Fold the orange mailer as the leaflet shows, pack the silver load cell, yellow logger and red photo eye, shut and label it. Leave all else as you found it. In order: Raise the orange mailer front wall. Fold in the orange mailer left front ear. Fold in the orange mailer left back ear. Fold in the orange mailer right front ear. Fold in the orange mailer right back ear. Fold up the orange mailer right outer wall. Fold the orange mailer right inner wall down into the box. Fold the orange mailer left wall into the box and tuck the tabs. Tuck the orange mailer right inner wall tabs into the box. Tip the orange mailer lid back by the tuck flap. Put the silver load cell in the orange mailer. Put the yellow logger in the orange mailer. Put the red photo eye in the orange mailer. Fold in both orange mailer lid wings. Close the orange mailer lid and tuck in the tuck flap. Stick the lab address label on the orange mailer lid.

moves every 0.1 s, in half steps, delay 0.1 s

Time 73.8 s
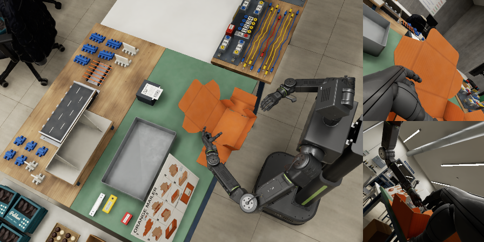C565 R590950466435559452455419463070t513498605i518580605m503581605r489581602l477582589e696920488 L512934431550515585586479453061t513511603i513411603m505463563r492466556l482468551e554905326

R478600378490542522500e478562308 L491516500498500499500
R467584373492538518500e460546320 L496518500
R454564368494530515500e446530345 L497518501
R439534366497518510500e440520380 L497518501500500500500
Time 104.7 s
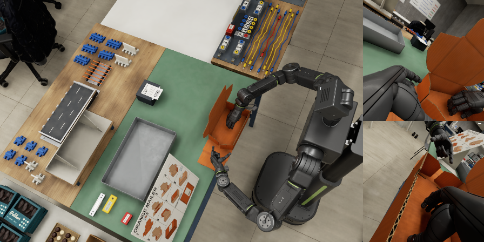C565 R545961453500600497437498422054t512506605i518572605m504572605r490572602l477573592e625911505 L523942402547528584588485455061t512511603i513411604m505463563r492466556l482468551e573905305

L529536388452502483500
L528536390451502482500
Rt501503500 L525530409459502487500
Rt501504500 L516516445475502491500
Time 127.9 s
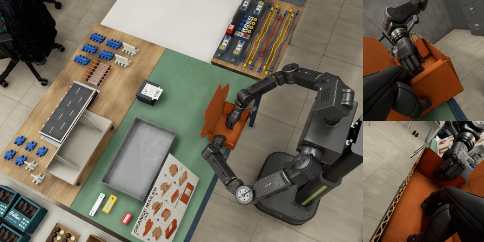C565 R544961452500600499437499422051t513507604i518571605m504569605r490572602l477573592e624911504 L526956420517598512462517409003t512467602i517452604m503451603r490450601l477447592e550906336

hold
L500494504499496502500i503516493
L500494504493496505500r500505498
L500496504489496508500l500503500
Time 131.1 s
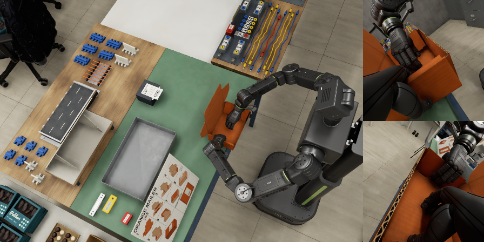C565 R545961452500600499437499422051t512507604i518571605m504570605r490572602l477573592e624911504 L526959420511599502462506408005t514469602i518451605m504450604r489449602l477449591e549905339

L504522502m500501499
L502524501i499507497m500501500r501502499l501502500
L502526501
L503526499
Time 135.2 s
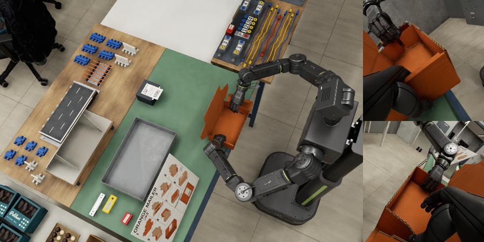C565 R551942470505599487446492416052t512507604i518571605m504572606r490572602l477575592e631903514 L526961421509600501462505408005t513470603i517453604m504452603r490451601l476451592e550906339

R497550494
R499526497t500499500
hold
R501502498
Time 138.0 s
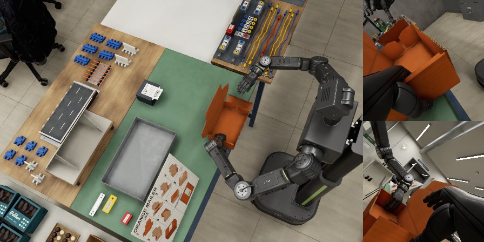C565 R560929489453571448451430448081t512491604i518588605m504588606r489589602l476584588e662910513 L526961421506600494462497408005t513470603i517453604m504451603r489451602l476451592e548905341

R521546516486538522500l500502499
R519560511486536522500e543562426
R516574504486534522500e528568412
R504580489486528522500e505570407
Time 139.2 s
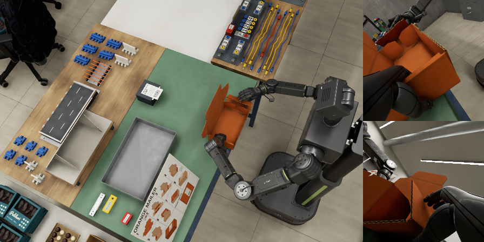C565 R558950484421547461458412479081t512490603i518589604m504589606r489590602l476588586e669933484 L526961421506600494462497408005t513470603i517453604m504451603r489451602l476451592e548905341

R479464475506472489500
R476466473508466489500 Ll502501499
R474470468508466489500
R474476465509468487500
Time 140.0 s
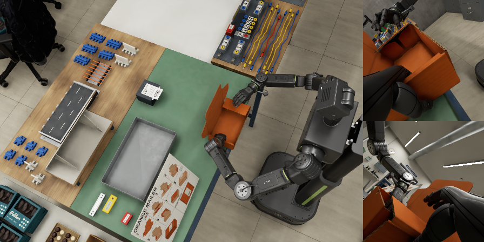C565 R551941472444560443458420457081t513487603i518589604m504589606r489590602l476588586e655925499 L526961421506600494462497408005t513470603i517453604m504451603r489451602l477451591e548905341

Lt502481491l500500501
hold
Rt499504502
Ll500502499
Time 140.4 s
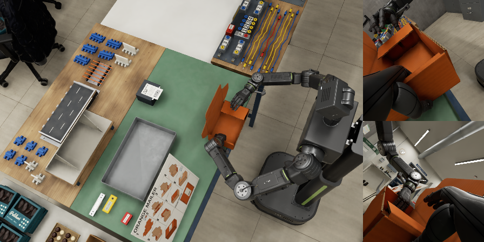C565 R549941469452567443457426449081t513487603i518589604m504589606r489590602l476588586e651922502 L526961421506600494462497408005t513470603i517453604m504451603r489451602l476450592e548905341

Ri500498501m500498500r500497500l500498501
R498502499504500497500t500502501i500495501m500496500r500495500l500497502
R498504499506500494500m500496500
R498506499509500491500i500495501m500496500r500496500
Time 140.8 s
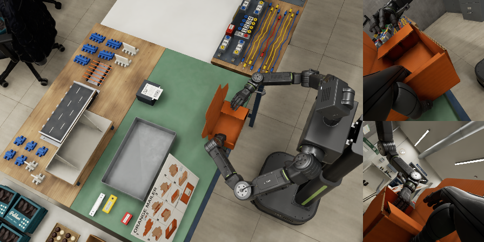C565 R549941469452567444457426448081t513488603i518586605m504587605r490587602l476586587e651922502 L526961421506600494462497408005t513470603i517453604m504451603r489451602l476451592e548905341

R500508500512500491500i500495500m500496500r500496500l501497502
R499508497516500488500m500496500r500496500l501496502
R497510496519500486500i500497500m500496500r500496500
R497510494525500479500i500496500m500495500r500496500l500497501
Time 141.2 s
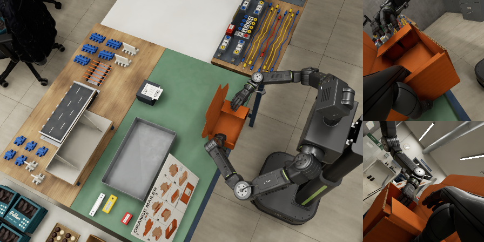C565 R549943469457574448452433444080t513488603i518579606m504582605r490582602l477583589e650920505 L526961421506600494462497408005t513470603i517453604m504451603r489451602l476451592e548905341

R495512493527500476500i500496500m500495500r500495500l500496502
R495512493531500473500m500495500r500495500
R497512494533500473500i500497500m500495500r500495500l500495502
R497512496534500471500i500496500m500495500r500495500
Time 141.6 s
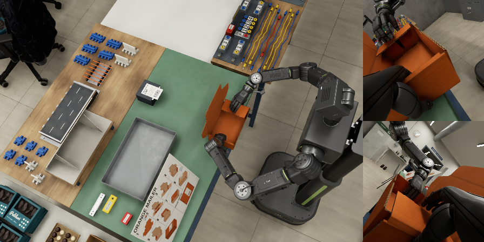C565 R549945469467586461445449434074t513489603i518575606m504576605r490576602l477578590e647914510 L526961421506600494462497408005t513470603i517453604m504451603r489451602l476451592e548905341

R497512496534500471500i500496500m500495500r500495500l500495501
R499514497534500471500i500496500m500495500r500495500l500495500
R499514497532500474500i500496500m500495500r500495500
R500516500529500477500i500496500m500499500r500495500l500497500e461476504
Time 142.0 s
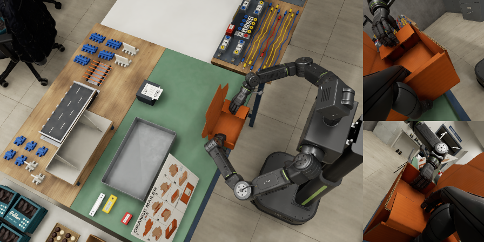C565 R549948469484597480438474426070t513489603i518571606m504572605r490570602l477572592e640908513 L526961421506600494462497408005t513470603i517453604m504451603r489451602l476451592e548905341

R501522503525500479500i500496500r500495500l500495500
R504526505521500482500i500495500r500499500 Lt502481492r500502499l502501500
R505532507517502482500t500510503i500497500r500499500l500498500
R507536508t500512503i500496499m500497500
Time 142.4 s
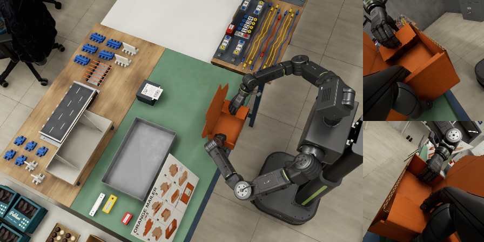C565 R549949469494600495436492423068t513490603i518568606m504572605r490569602l477566592e634905514 L526961421506600494462497408005t513469603i517453604m504451603r489451602l476451592e548905341

R507540508t500512502r500499500
R506524506503500495500t500506501r500499500
R506512501502498496500t500503500i500498500m500498500r500499500l500499500
R504510502503496495500i500498500l500498500
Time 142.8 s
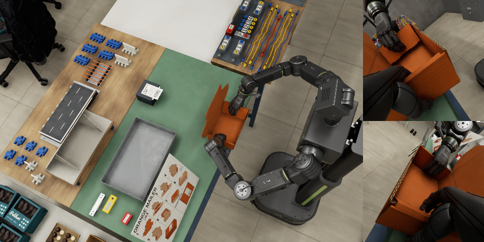C565 R550954471499600500435499424052t513502606i518565605m504570605r490570602l477566592e633905513 L526961421506600494462497408005t513470603i517453604m504451603r489451601l477451592e548905341

R501508503503492490500t500501500l500501500
R501506503504488489500t500501500i500498500m500499500l500501500
R501504503503488486500i500498500
R500504504503488486500r500499500
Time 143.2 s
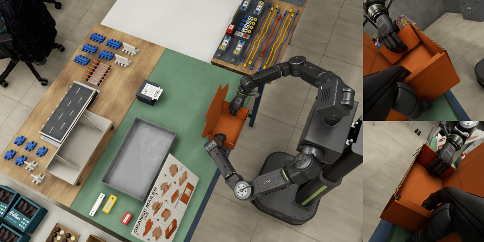C565 R550955471504600501439504421050t513504606i518563605m504568605r490569602l477567592e631905512 L526961421506600494462497408005t513470603i517453604m504451603r489451601l477451592e548905341

R500504504503488486500t500501500m500499500
R500504504505488487500
R501504503505488487500i500498500r500499500
hold
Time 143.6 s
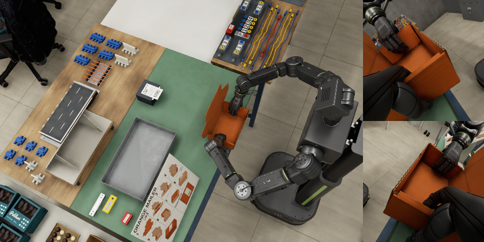C565 R551956472512599504445510417048t513505606i518563605m504567605r490568602l477567592e626904511 L526961421506600494462497408005t513470603i517453604m504451603r489451601l477451592e548905341

R501502503503496495500t500501499m500499500
R502500501i500498500r500499500
R502500501500500500500
R500500500494500503500t500502500i500496500m500498500
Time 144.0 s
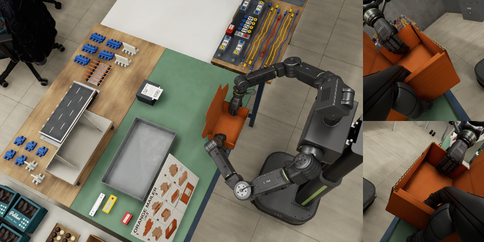C565 R551956473516598506449514415046t513506606i517563605m504567605r490568602l477567592e624904510 L526961421506600494462497408005t513470603i517453604m504451603r489451601l477451592e548905341

R502498501489500508500t500503500i500495500m500497500
R502498501486500508500m500497500r500499500
R504496502484500509500t500503499i500495499m500497500
R504498502484500509500t500505499i500493499m500496500
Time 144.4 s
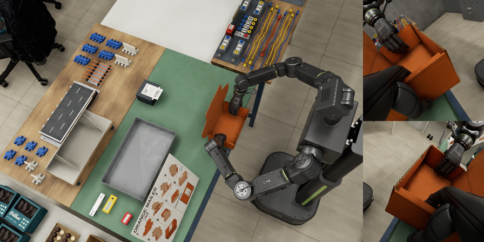C565 R551956473513599501448508415041t513508605i518561605m504564605r490567602l477567592e626904510 L526961421506600494462497408005t513470603i517453604m504451603r489451601l477451592e548905341

R501498503483500511500t500507499i500491499m500495500r500499500
R501498503483500511500t500509499i500490498m500493499
R501498503484500509500t500510499i500489498m500493499r500499500
R504498502484500509500t500510498i500489498m500493499r500498500
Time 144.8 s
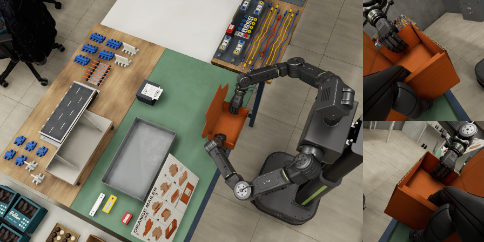C565 R551956473507599491449496414029t513516604i518555605m504558605r490566602l477567592e630906511 L526961421506600494462497408005t513470603i517453604m504451603r489451601l477451592e548905341

R504498502485500510500t500509498i499489498m500494499
R502498501489500508500t500509498i499489498m500494500r500498500
Rt500508498i499490497m500494499r500498500
R500498500t501508498i500490497m500495499r500498500
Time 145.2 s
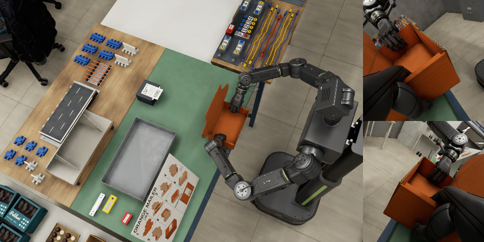C565 R551956473501598482449485415009t513527602i517546604m504550604r490564602l477567592e632908511 L526961421506600494462497408005t513470603i517453604m504451603r489451601l477451592e548905341

Rt501509497i500489496m500495499r500498500
Rt501511497i499488496m500495499r500498500
Rt501512496i499487495m500494499r500497500
R500504500504500497500t501514495i499485495m500493498
R500510500508500498500t502516494i499484494m500492498r500497499l500499500
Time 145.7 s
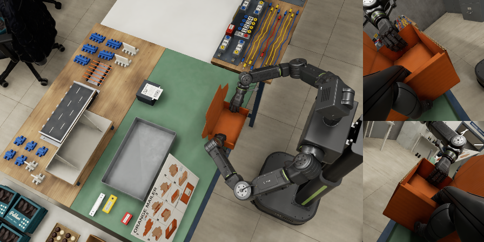C565 R551956473501598481449484415005t513528602i517545605m504547605r490561602l477567592e633908511 L526961421506600494462497408005t513470603i517453604m504451603r489451601l477451592e548905341

R501514498510500494500i496484493r500497499
R503518499512500495500t501516494i495485493
R500522500512500495500t502514495i499486494m500494497
R500526500510500494500t502513496
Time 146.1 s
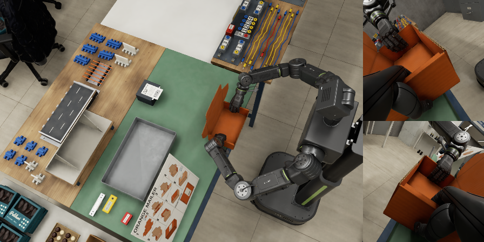C565 R551956472503599486449489415004t513528602i518544606m504546605r490557601l477566592e631908511 L526961421506600494462497408005t513470603i517453604m504451603r489451601l477451592e548905341

R500524500507500495500t502512496
Ri502487495
Rt502512496m500495498
hold
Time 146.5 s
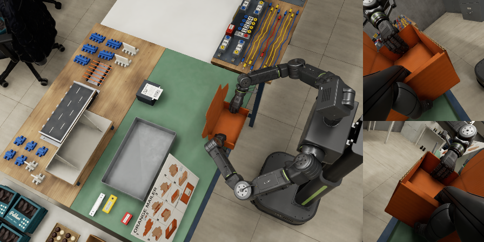C565 R551958472505599490449494414004t513528603i514544605m503545605r490557601l477566592e630907510 L526961421506600494462497408005t513470603i517453604m504451603r489451601l477451592e548905341

hold
R503514504t501509498i503488496m501496499r500500501
R503520504t500508498i503489496
R502524501t500506498i502490496
R504524502t500506498m500496498r500499500
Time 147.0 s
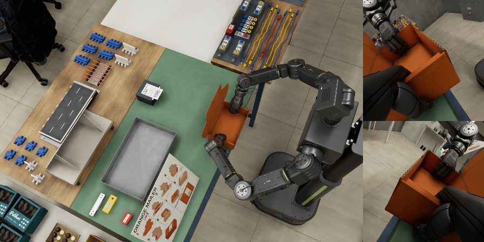C565 R550959472505599490449494414005t513527603i518543606m503546605r490557602l477566592e630908510 L526961421506600494462497408005t513469603i517453604m504451603r489451601l477451592e548905341

R505526503t500506499i499493498m500497499
R504526505m500497499
R504528505
R504528505
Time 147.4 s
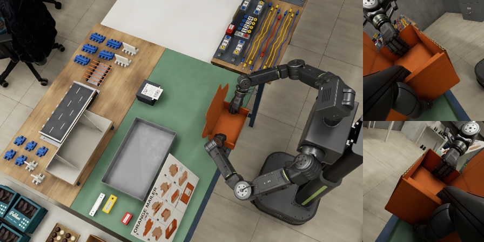C565 R550960472504600491449494414005t513525604i518542605m503544605r490556602l476566592e630908509 L526961421506600494461497408005t513469603i517453604m504451603r489451601l477451592e548905341

R506528506t501507498
R507530504m500498499
R506530506
R506532506
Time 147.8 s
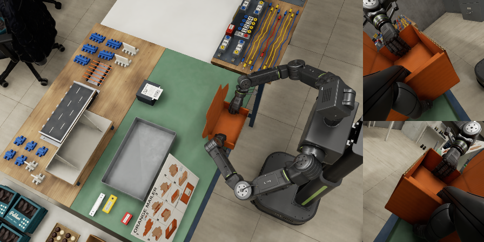C565 R550961472502600492449494414005t513525604i518542605m503544605r490556602l476566592e630908509 L526961421506600494461497408005t513469603i517453604m504451603r489451601l477451592e548905341

hold
hold
R508526507494498490500t500506499i499495498
R508520507492494489500t500502500i499498500m500499500l501500500 Lt502480491i500510496m500502499l500502499
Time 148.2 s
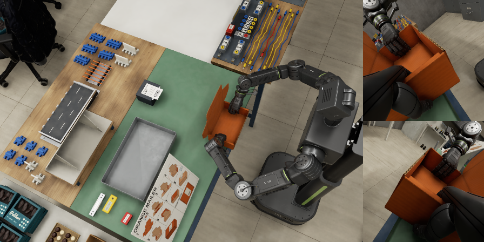C565 R550961472502600492449494414005t513525604i518542605m503544604r490556602l475566592e630909509 L526961421506600494461497408005t513469603i517453604m504451603r489451601l477451592e548905341

R507514508491490488500t500499500i500501500m500501500l500501500 Lt502478490i500512496m500504499
R507510508491490488500i500501500r500501500
R505508507492494489500t500498500m500501499r500503500l501503500 Ll501501500
Rt500497500i500500501m500502499r500504500l501503500
